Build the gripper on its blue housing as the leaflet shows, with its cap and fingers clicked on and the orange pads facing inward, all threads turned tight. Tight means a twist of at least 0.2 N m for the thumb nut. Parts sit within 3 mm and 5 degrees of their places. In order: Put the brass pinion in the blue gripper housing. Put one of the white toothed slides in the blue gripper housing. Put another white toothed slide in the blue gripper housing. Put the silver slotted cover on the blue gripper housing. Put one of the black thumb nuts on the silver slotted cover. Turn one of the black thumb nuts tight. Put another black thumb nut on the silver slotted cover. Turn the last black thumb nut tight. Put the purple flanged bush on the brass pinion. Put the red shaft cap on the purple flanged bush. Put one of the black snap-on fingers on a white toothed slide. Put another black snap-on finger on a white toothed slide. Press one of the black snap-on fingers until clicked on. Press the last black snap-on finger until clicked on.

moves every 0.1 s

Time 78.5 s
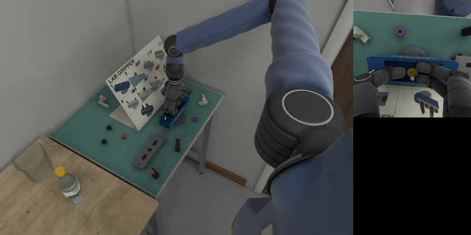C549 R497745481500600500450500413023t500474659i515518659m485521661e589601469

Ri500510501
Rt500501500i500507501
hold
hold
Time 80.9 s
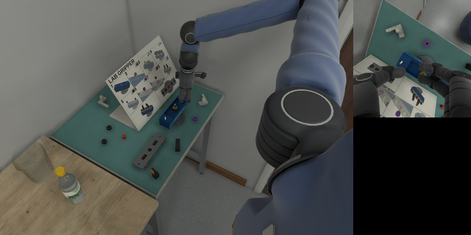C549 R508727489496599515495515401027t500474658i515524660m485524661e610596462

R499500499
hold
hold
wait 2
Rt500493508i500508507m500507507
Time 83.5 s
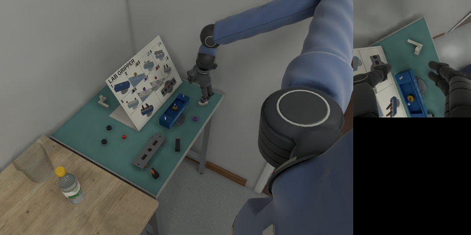C549 R526729498494596528559526424087t500439677i515548678m485550678e622588456

R516511507501480495500t500509500i500488500m500488500e501496499
R515511506500481496500t500509500i500488500m500488500e500497500
R514512506501483497500t500510500i500488500m500488500e500499500
R513514506501485497500t500511500i500488500m500488500e500500500
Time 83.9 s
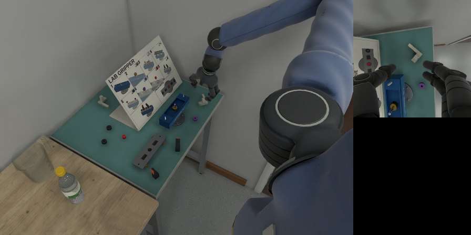C549 R532735501493596527580522444062t500450677i515534678m485537678e623585455

R509514503501488498500t500512500i500494500m500487500
R505512502502492499500t500512500i500495500m500494500
R503509500502496499500t500513500i500496500m500494500
R502505499501498500500t500513500
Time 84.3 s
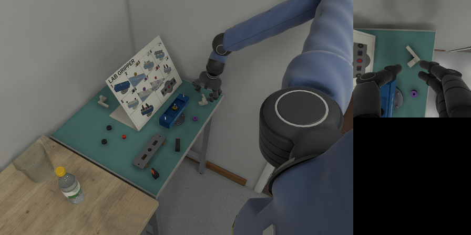C549 R535741503492596528587521455039t500465677i515526678m485526678e622586456

R500500499500499500500t500503499i500497499m500495499
R500499499t500509497i500491498m500491498
Rt500503499i500498499m500498499
Rt500510498i500495499m500496499
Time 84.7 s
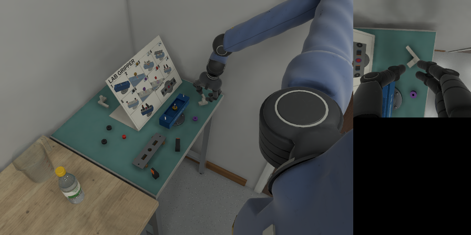C549 R535741503491596528587521456022t500474675i515520677m485519677e622586456

Rt500500501i500504501m500505501
Rt500499501m500504501
R499498498
R499497498t500499501
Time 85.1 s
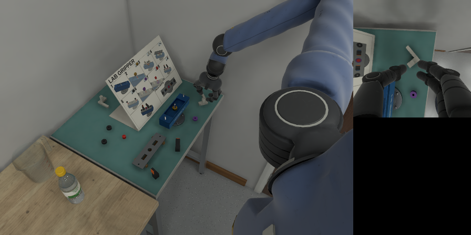C549 R535741503491596528587521456025t500475676i515523678m485523678e622586456

hold
hold
hold
R498507505498500503500
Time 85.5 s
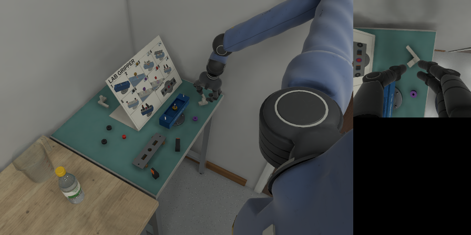C549 R535741503491596527587521456026t500475677i515523678m485523678e622585456

R496515510495500506500e499516502
R497520511495500506500e497519503
R498520507496500504500e493518505
R499517503
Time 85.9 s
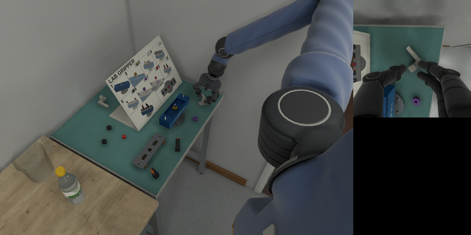C549 R534750507484597520586524454026t500475677i515523678m485523678e622591456

R498512500
R499506498
R499500498
hold
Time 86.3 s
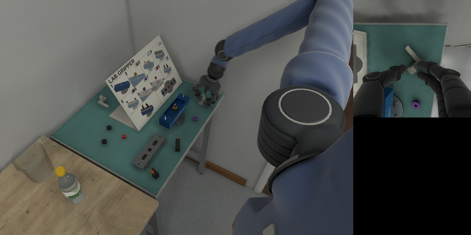C549 R534753507484597521586524454026t500475677i515523678m485523678e620593457

hold
Rt500505500i500496500m500496500
Rm500495500
Rt500505500i500496500
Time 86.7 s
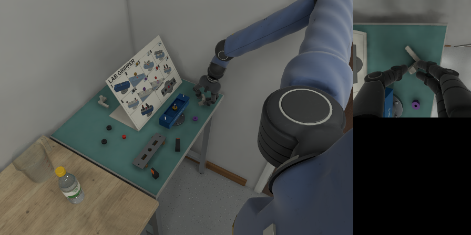C549 R534753507484597521586524454018t500479677i515520678m485520678e620593457

Rt500505500i500496500m500495500
Rt500505500i500496500m500495500
Rt500505500i500496500m500495500
Rt500505500i500495500m500495500
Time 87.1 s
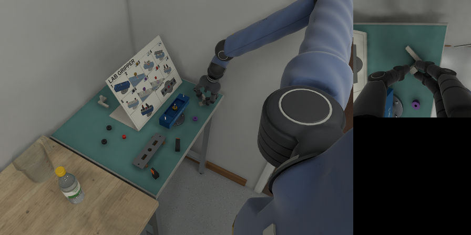C549 R534753507484597521586524454009t500484677i515516678m485515678e620593457

Rt500501500m500495500
Ri500495500m500500499
Rt500503499i500499500m500498499
Rt500506498i500499499m500498499
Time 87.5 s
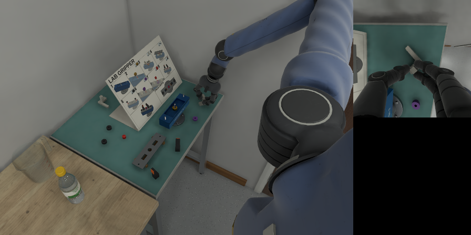C549 R534753507484597521586524454007t500484677i515514678m485514678e620593457

Ri500500499
Ri500499499m500497499
hold
hold
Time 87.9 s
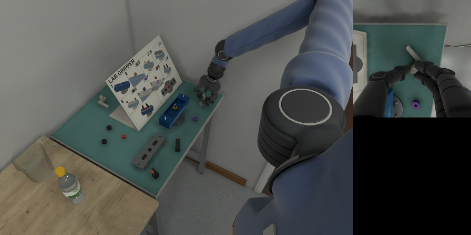C549 R534753507484597521586524454006t500486677i515515678m485514678e620593457

R499487498501501499500
R496473496502504497500e499492500
R491458492506509495500e500489499
R485449487508514495500e496487501
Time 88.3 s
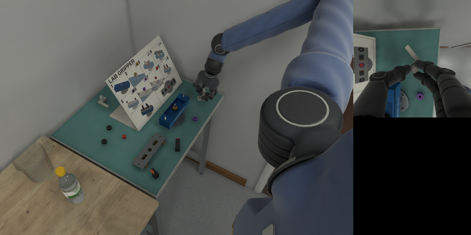C549 R532740505490596527582523448005t500487677i515515678m485514678e622589456

R478447481506517499500e495490502
R471453477503518503500t500502499i500497499e494497503
R464460472500519507500e491503505
R460469468498520508500e484507509
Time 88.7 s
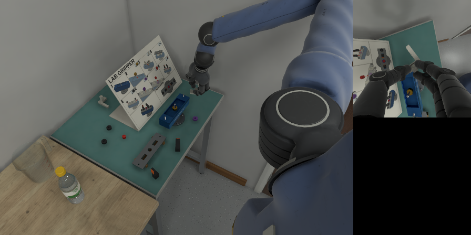C549 R520721495492594532564530429005t500486677i515515678m485513678e621586456

R457479465497520509500e478511512
R453488463496519508500e467513517
R455498465496518502500e447512524
R458504468496516496500e429511528
